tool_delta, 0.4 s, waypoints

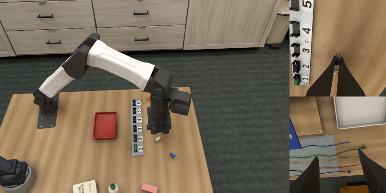R 22 695 119, 3 100 -1, -13 2 99, 75. L 41 786 573, 0 100 -1, 100 0 5, 10. Camera 822, 0 75 66, 100 1 0

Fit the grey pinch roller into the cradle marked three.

R500500500 L499436490500500500490
